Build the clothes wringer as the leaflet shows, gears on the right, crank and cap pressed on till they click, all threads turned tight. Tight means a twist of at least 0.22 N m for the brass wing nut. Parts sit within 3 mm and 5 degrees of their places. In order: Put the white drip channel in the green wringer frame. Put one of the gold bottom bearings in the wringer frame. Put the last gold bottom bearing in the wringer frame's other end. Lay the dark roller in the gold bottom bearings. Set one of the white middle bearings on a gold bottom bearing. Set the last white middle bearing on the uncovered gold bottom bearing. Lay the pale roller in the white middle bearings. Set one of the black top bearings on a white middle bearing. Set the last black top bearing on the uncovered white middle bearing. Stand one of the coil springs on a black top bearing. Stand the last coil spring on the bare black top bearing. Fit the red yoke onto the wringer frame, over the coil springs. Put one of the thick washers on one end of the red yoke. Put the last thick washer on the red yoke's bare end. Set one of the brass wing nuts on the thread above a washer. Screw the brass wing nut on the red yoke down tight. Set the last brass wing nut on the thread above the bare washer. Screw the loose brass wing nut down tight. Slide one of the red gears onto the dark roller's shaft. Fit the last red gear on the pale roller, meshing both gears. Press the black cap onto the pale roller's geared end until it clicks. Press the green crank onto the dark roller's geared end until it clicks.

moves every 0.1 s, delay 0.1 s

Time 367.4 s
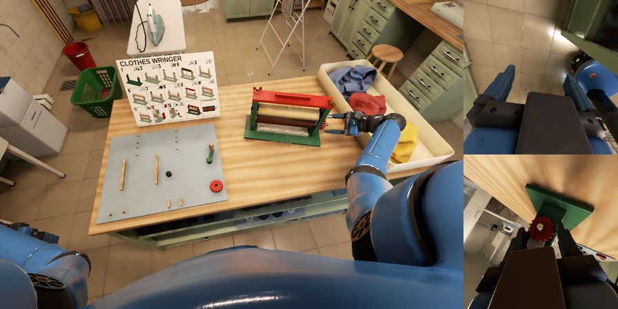C558 R607664395435558550489557419056e593624305 L322696275500600500598500518094e398638250 E490558

R499485476504495495500
R478491473507491491500
R467495472509489490500
R464496472509489490500
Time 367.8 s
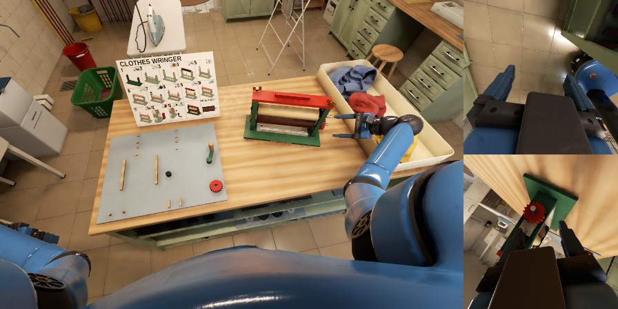C558 R606658385436559549499563422066e590631298 L321696275500600500598500518094e397638250 E490558

R463496472509489490500
R463497472510489490500
R464497472510488490500
R464496472509488490500
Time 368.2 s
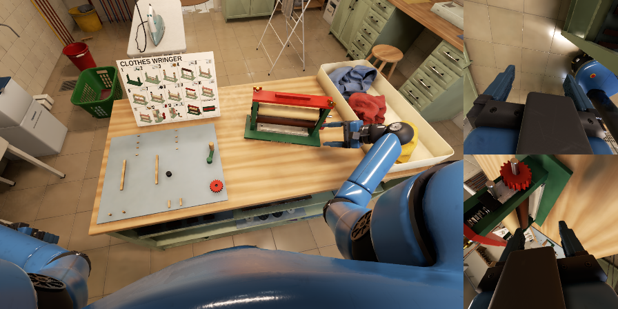C558 R591656372438563548522572434066e577642286 L322696275500600500598500518094e398638250 E490558

R463496472509489490500
R463497472509489489500
R464497473509488489500
R464497474510488490500
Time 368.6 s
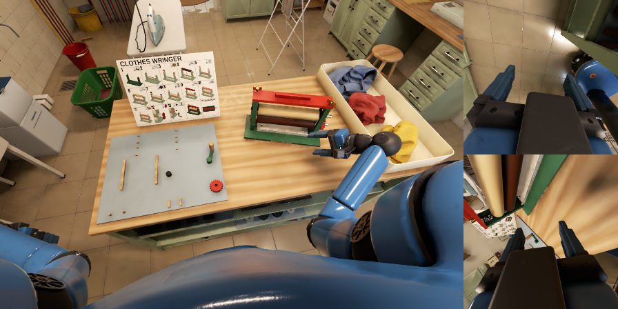C558 R575654359442566547545574450066e565649274 L322696275500600500598500518094e398638250 E490558

R464498475510489490500
R465499477509489490500
R464500478509489490500
R464501480509489490500
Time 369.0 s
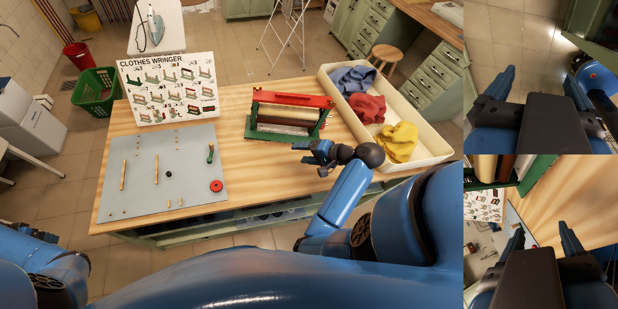C558 R559653348445569547564571470066e554652262 L322696275500600500598500518094e398638250 E490558

R464502482509489490500
R463503483509489490500
R463504484509489490500
R463505486510489490500
